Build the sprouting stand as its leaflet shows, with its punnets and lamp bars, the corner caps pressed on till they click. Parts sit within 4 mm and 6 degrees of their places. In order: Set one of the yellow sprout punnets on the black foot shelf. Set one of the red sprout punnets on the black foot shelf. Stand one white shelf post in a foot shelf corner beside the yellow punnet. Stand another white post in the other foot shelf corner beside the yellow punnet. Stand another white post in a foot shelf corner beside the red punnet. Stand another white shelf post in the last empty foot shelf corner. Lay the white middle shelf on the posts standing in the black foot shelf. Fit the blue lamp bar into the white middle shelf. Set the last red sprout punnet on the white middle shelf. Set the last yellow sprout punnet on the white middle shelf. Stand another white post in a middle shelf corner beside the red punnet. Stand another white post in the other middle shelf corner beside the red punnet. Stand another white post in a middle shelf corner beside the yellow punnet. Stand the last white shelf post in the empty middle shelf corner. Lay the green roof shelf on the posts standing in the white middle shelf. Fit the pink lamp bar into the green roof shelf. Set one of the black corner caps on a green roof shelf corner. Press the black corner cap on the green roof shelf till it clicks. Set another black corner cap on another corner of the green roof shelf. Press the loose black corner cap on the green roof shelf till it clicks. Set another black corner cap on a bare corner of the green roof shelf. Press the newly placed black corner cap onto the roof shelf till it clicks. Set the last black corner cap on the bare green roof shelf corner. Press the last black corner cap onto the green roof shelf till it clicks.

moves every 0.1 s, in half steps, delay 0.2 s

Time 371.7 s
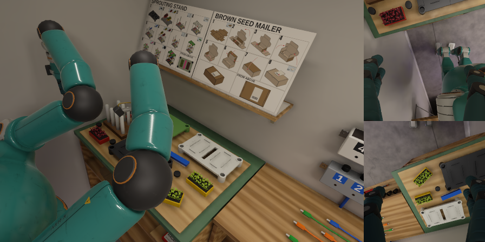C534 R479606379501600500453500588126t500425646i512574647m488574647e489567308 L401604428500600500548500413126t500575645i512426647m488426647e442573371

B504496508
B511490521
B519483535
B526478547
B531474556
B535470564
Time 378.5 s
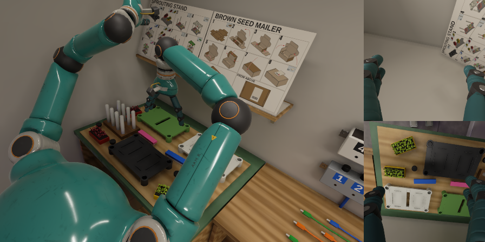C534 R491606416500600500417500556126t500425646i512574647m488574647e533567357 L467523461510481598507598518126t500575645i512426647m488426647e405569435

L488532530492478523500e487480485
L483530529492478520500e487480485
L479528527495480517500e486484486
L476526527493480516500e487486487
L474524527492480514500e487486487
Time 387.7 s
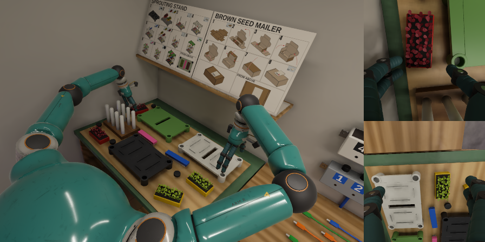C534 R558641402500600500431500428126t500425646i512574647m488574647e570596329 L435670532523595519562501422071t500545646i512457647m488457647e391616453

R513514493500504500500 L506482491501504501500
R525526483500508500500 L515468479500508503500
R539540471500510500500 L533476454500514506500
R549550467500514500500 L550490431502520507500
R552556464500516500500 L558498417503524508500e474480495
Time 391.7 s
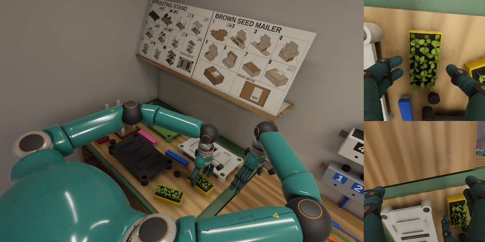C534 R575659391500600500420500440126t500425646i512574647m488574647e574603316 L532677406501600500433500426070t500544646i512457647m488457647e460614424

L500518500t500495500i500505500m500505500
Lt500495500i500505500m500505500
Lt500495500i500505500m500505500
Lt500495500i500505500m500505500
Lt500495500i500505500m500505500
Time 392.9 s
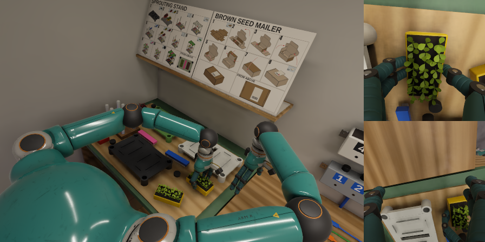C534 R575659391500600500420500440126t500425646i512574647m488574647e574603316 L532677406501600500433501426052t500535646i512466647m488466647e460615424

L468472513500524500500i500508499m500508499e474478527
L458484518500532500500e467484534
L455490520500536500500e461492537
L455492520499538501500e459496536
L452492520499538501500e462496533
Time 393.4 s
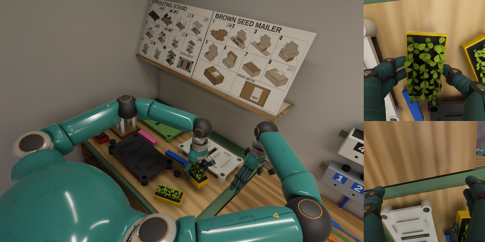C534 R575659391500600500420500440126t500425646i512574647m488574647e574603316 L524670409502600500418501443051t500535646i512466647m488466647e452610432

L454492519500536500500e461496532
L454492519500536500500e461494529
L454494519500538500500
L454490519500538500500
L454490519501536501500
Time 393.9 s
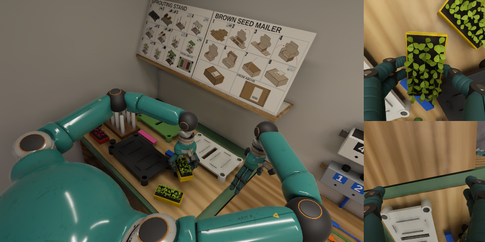C534 R575659391500600500420500440126t500425646i512574647m488574647e574603316 L511668414501600500403501475051t500535646i512466647m488466647e441609440

L452492520500536503500
L455492520499538501500
L455492520500538500500
L454492519500538500500
L452492520500538500500
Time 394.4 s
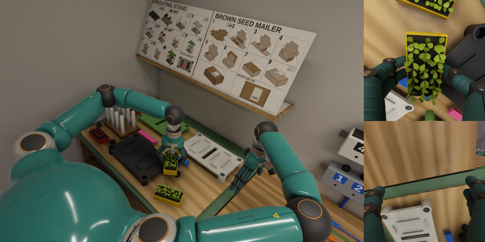C534 R575659391500600500420500440126t500425646i512574647m488574647e574603316 L498666420501600500401501510051t500535646i512466647m488466647e429609447

L454492519500536500500
L454492519500536503500e454494513
L454492519500538503500e452492512
L454492519500536500500e455494509
L454494519500536500500
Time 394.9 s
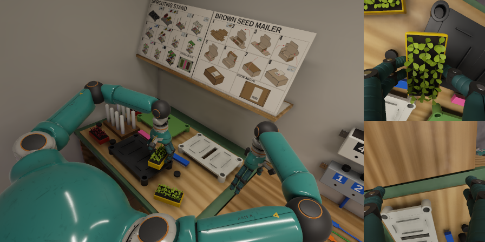C534 R575659391500600500420500440126t500425646i512574647m488574647e574603316 L485664425501600500410501544051t500535646i512466647m488466647e416608451

L459496519500534500500
L465504516501528501500
L477520509500518503500
L487532504499510501500
R500500500 L496524501
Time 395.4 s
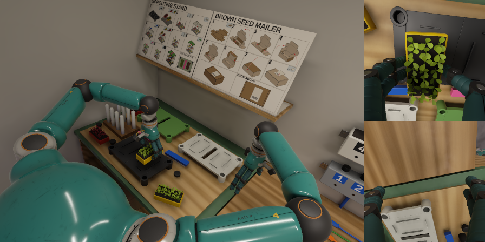C534 R575659391500600500420500440126t500425646i512574647m488574647e574603316 L475665428500600500426500567051t500535646i512466647m488466647e405609453

hold
hold
hold
L501506499
L501512499
L501520499
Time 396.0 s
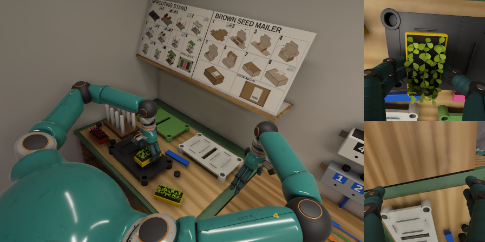C534 R575659391500600500420500440126t500425646i512574647m488574647e574603316 L475668429500600500427500568051t500535646i512466647m488466647e405611453

L501522499501500499500
L499520499
L500514500
hold
hold
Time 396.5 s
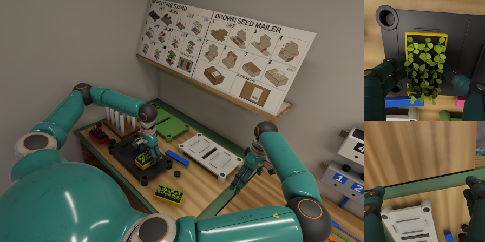C534 R575659391500600500420500440126t500425646i512574647m488574647e574603316 L475673428500600500427500568051t500535646i512466647m488466647e405614453

hold
Lt500495499i500504499m500504499
L500500500t500501500i500501500m500501500
Lt500502500i500498500m500498500
Lt500503500i500497500m500497500
L500498500t500503500i500495500m500495500
L500494500t500506500i500493500m500493500
L500476500
L499454501t500503500
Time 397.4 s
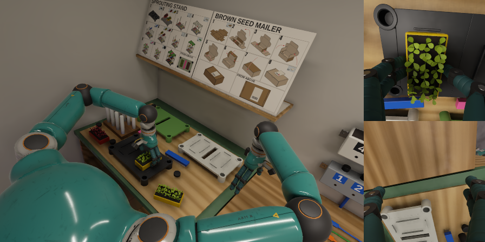C534 R575659391500600500420500440126t500425646i512574647m488574647e574603316 L475673428501600500427500568058t500539646i512463647m488463647e405614453

L487438504500494500500t500503500i500496500m500496500e484460496
L476436507500488500500
L459456513501478501500i500498500m500498500
L445484516499470501500
L435502521499466501500t500501500
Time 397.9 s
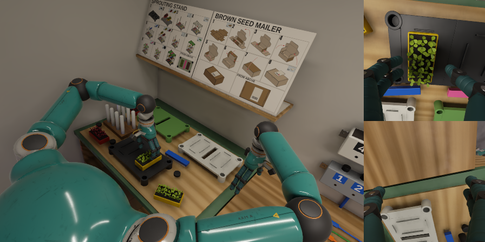C534 R575659391500600500420500440126t500425646i512574647m488574647e574603316 L471660429501600500423501563070t500544646i512457647m488456647e399606452

L434508522500464500500
L435510524500464500500
L438508526500464500500
L438508529499464501500
L438508529499464501500
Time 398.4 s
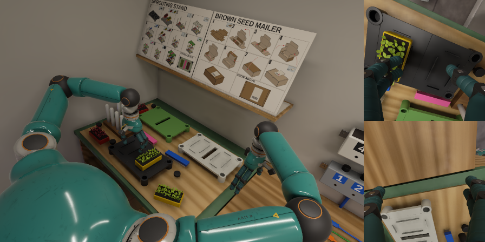C534 R575659391500600500420500440126t500425646i512574647m488574647e574603316 L454661435501600500406501535071t500545646i512456647m488456647e380605450

L440510531500464500500e436488474
L442508533501464501500
L443508536501464501500
L444510538500464500500
L445508539500464500500
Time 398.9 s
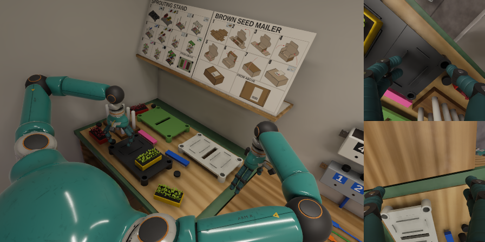C534 R575659391500600500420500440126t500425646i512574647m488574647e574603316 L438663443500600500400500502071t500545646i512456647m488456647e362604443

L445508542500464500500
L450508543500464500500
L450510546500464500500
L450510546501464501500
L451508547501464501500
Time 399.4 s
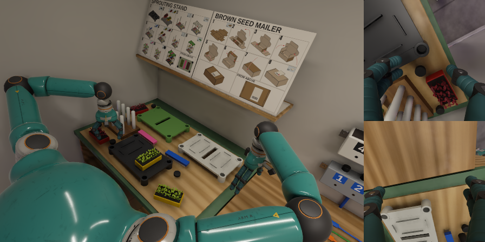C534 R575659391500600500420500440126t500425646i512574647m488574647e574603316 L423665454501600500405501468071t500545646i512456647m488456647e350603435

L454508550500464500500
L454508553500464500500
L457510553500466500500
L461508549500468500500
L471510536501474501500
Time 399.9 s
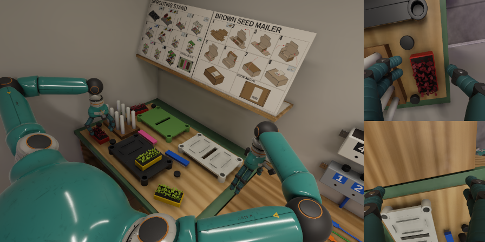C534 R575659391500600500420500440126t500425646i512574647m488574647e574603316 L409667467500600500421500438071t500545646i512456647m488456647e345602431

L482510521501484501500
L490508510
hold
L500500500
L501498499500500500500
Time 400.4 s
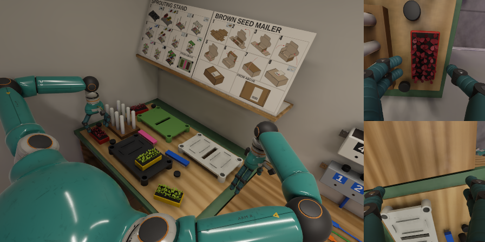C534 R575659391500600500420500440126t500425646i512574647m488574647e574603316 L403670474500600500432500426071t500545646i512456647m488456647e344602431

L501502499
L503516500
L504532499500498500500
L504540499
L501542499t500496500i500504500m500504500
L500540500t500495500i500505500m500505500
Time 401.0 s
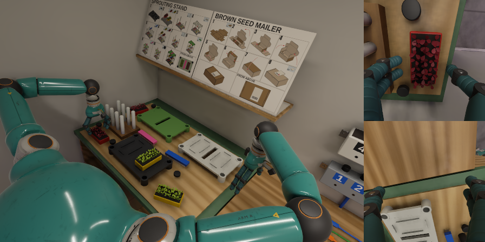C534 R575659391500600500420500440126t500425646i512574647m488574647e574603316 L404675474500600500433500426071t500545646i512456647m488456647e345604432

L500532500
L500518500t500495500i500505500m500505500
Lt500495500i500505500m500505500
Lt500495500i500505500m500505500
Lt500495500i500505500m500505500
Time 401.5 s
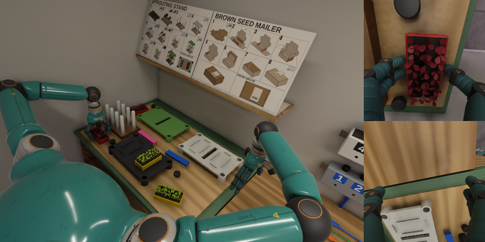C534 R575659391500600500420500440126t500425646i512574647m488574647e574603316 L404682474500600501433500426059t500538646i512463647m488462647e346605433

Lt500495500i500505500m500505500
Lt500499500i500501500m500501500
Lt500496499i500502499m500503499
L500496500t500493498i500505499m500505499
L500476500t500490498i500507499m500507499
L501454499
L506450491501506501500i500508499m500508499
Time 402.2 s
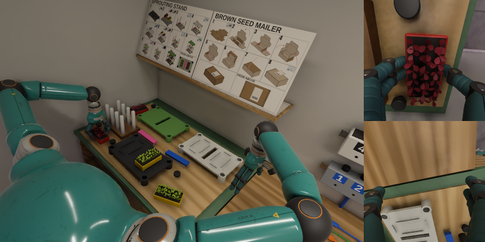C534 R575659391500600500420500440126t500425646i512574647m488574647e574603316 L404680474500600500433500426052t500535645i512466647m488466647e345605432

L510458484500514500500
L518472476500524500500
L525486469500532500500
L529492464500538500500
L529492464500538500500
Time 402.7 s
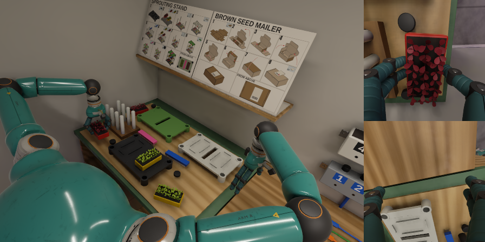C534 R575659391500600500420500440126t500425646i512574647m488574647e574603316 L408671469500600501422501438051t500535645i512466647m488466647e345603431

L531492466499538501500
L532492470497538500500
L534492471499536499500e517494511
L534490471500536500500e520496514
L536490474500536500500
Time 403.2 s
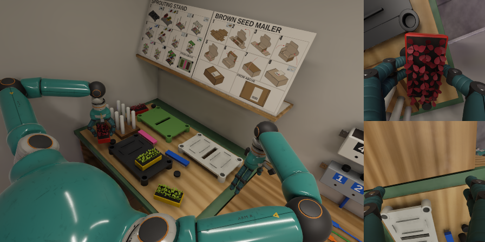C534 R575659391500600500420500440126t500425646i512574647m488574647e574603316 L417669460500600500405500469051t500535645i512466647m488466647e348603434

L535494475497538500500
L536492480499538499500
L538492481500538500500
L539492482500536500500
L541492484500536500500
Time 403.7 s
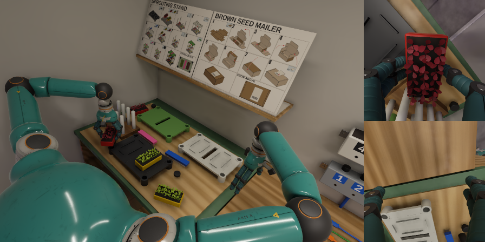C534 R575659391500600500420500440126t500425646i512574647m488574647e574603316 L427666454500600500400500504051t500535645i512466647m488466647e354604439

L542492488500538500500
L544490489500538500500
L544490492499536499500
L545492494499536499500e541500518
L547492495500536500500
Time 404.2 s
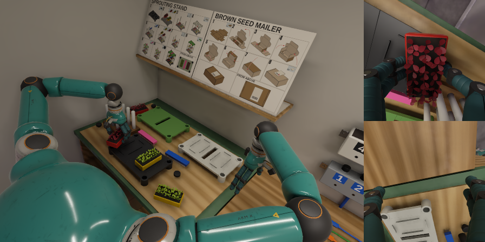C534 R575659391500600500420500440126t500425646i512574647m488574647e574603316 L438664451500600500407500538051t500535645i512466647m488466647e365606445

L547492498500536500500
L541498498500534500500
L535506498501528499500
L524520498501518499500
L513532501500510500500
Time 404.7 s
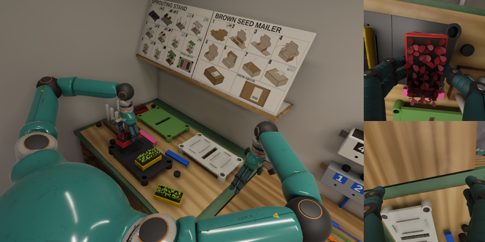C534 R575659391500600500420500440126t500425646i512574647m488574647e574603316 L450664450500600500424500565051t500535645i512466647m488466647e376607450

L506524500
hold
L499500499
hold
hold
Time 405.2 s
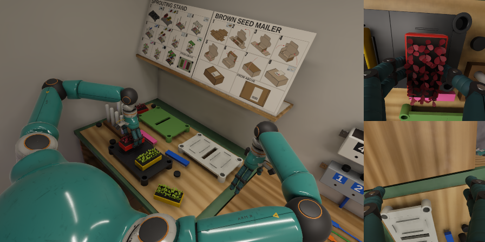C534 R575659391500600500420500440126t500425646i512574647m488574647e574603316 L452668450500600500427500568051t500535645i512466647m488466647e378609450

hold
L499506499
L497512497
L496518499
L500520500
L500520500
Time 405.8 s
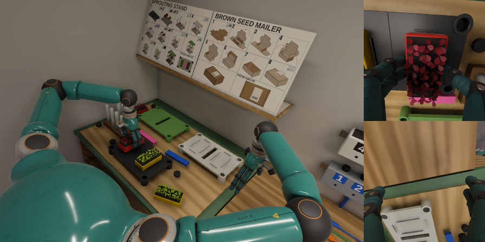C534 R575659391500600500420500440126t500425646i512574647m488574647e574603316 L451670450500600500427500568051t500535645i512466647m488466647e377610450

L500514500
L500506500
hold
hold
Lt500493499i500505499m500505499
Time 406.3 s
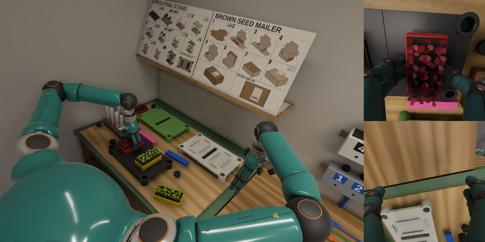C534 R575659391500600500420500440126t500425646i512574647m488574647e574603316 L451674450500600500427500568052t500536646i512466647m488466647e377612451

L500498500t500498500i500502500m500502500
Lt500501500i500499500m500499500
Lt500502500i500498500m500498500
L500498500t500503500i500496500m500496500
L500494500t500504500i500495500m500495500
L500478500t500506500i500494500m500494500
L499460501
L497448511500496500500e497474494
L497444523500488500500t500495500i500505500m500505500
